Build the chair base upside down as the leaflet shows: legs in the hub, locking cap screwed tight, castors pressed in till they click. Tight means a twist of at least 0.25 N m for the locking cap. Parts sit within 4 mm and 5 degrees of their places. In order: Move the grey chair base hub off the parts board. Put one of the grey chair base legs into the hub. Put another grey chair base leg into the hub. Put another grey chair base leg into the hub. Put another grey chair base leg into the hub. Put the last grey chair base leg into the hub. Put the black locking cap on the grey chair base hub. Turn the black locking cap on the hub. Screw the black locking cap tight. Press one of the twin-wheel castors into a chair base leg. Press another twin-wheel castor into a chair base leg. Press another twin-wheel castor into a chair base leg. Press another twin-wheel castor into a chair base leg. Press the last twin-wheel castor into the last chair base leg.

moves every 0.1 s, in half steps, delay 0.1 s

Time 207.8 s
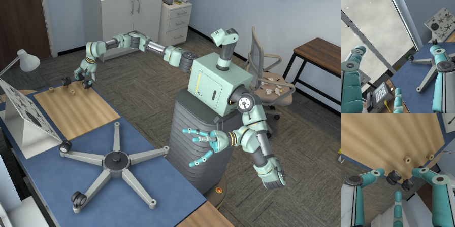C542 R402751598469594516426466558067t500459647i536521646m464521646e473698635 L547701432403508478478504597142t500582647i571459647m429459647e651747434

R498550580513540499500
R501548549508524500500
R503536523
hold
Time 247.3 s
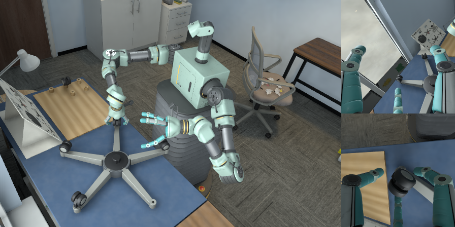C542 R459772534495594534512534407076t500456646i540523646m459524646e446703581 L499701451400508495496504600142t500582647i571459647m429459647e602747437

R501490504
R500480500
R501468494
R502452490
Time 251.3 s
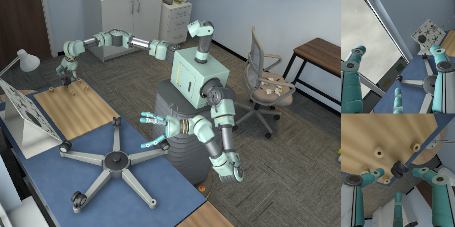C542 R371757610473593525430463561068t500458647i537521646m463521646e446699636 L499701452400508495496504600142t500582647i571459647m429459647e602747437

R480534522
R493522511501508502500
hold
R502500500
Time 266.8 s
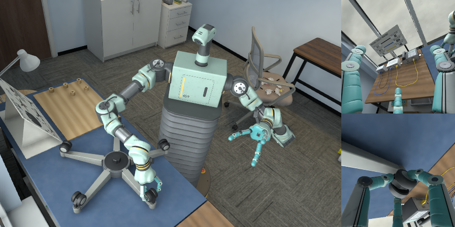C542 R511775420524594474564465432038t500481644i528514645m472514645e454720491 L607701434439508421421504561142t500582647i571459647m429459647e685747504

R502492500
R502490500
R502490500
hold
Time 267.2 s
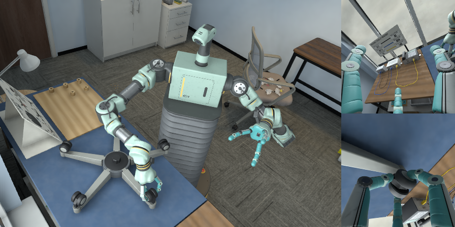C542 R511774420523594475565466432038t500481645i528514645m472514645e454720491 L607701434439508421421504561142t500582647i571459647m429459647e685747504

hold
R501490502
hold
hold
hold
R500496502
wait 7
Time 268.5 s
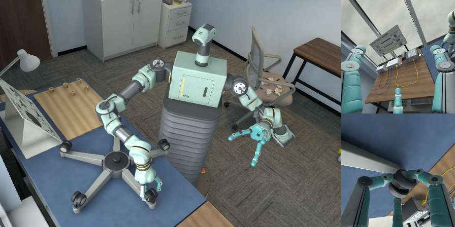C542 R511774420523594475565466432039t500480645i528514645m472514645e454719491 L607701434439508421421504561142t500582647i571459647m429459647e685747504

Ri469484483m532484483
Rt500511495i484492494m516492494
Rt500499500i500500501m500500501
Rt500498500i501501500m499501500
Rt500498500i502501500m498501500
R499498504t500498499i502502499m498502499
Rt500486500i507505500m493505500
Rt500481501i510508501m490508501
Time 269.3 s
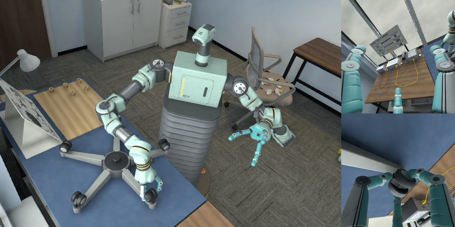C542 R511774420523594475565466432046t500476645i531516646m469515646e454719491 L607701434439508421421504561142t500582647i571459647m429459647e685747504

Ri507506501m493506501
Rt500492501i502502501m498503501
Ri498500500m502500500
R500496502
R501494502
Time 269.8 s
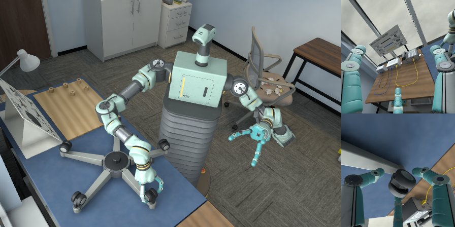C542 R511774420523594475565466432070t500458647i537521647m462522647e454719491 L607701434439508421421504561142t500582647i571459647m429459647e685747504

R499484504
R496472507
R491456510
R489442512
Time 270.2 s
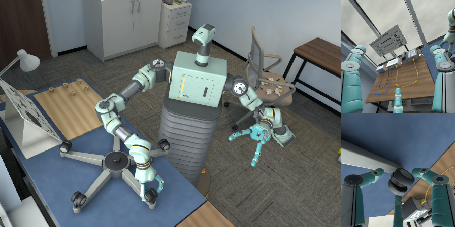C542 R511772420523594475565466432069t500458647i537521647m463521647e454719491 L607701434439508421421504561142t500582647i571459647m429459647e685747504

R489436510
R494442509
R497454505
hold
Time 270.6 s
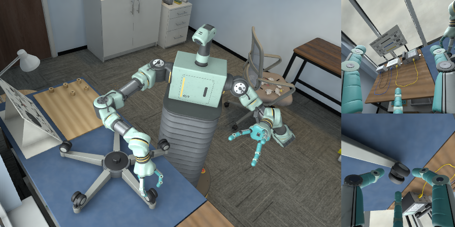C542 R509763422523594475565466432069t500458647i536521647m463521647e452713491 L607701434439508421421504561142t500582647i571459647m429459647e685747504

hold
hold
hold
R499494506
R500484518500500502500
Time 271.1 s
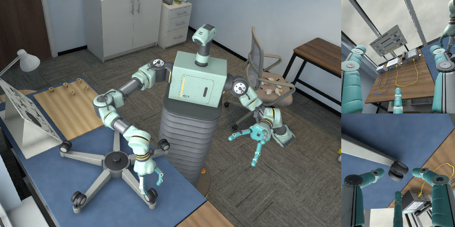C542 R509761422523594475565466432069t500458647i536521647m463521647e451711491 L607701434439508421421504561142t500582647i571459647m429459647e685747504

R499470537499500506500
R500448560497502512500
R501430582496502518500
R503414601495504521500
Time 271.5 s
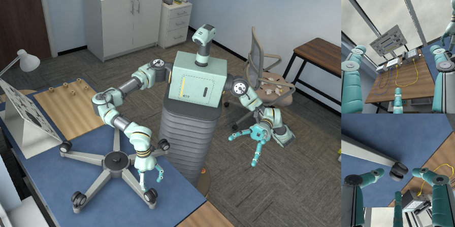C542 R509758426521594475565467432069t500458647i536521647m463521647e449708493 L607701434439508421421504561142t500582647i571459647m429459647e685747504

R502404613494504523500
R500404613494504523500
R499410607495502521500
R499426590498502518500
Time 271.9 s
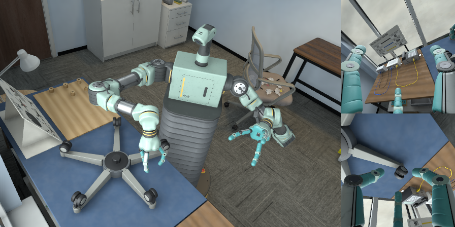C542 R509744441510595471567472431069t500458647i536521647m463521647e445695497 L607701434439507421421504561142t500582647i571459647m429459647e685747504

R500442570499502514500
R500464545
R498480524
hold
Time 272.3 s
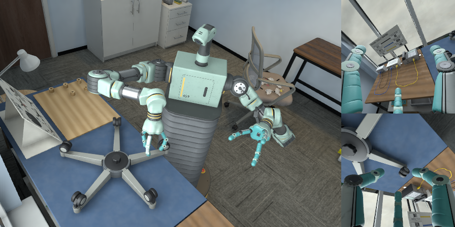C542 R509734453501595469569477431069t500458647i536521647m463521647e444683500 L607701434439507421421504561142t500582647i571459647m429459647e685747504

hold
hold
hold
hold
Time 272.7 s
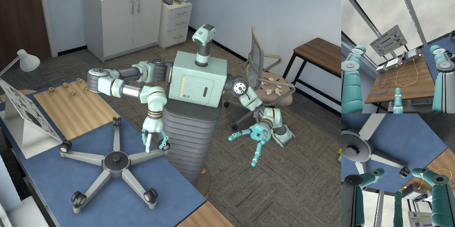C542 R509733454501595469569477431069t500458647i536521647m463521647e444682500 L607701434439508421421504561142t500582647i571459647m429459647e685747504

hold
hold
hold
hold
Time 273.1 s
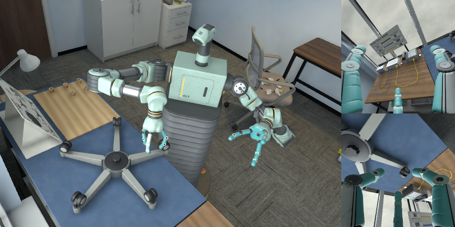C542 R509733454501595469569477431069t500458647i536521647m463521647e444682500 L607701434439508421421504561142t500582647i571459647m429459647e685747504

hold
hold
hold
hold
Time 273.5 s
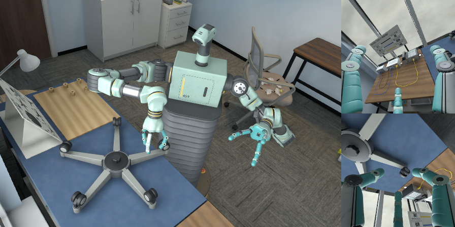C542 R509733454501595469569477431069t500458647i536521647m463521647e444682500 L607701434439508421421504561142t500582647i571459647m429459647e685747504

done
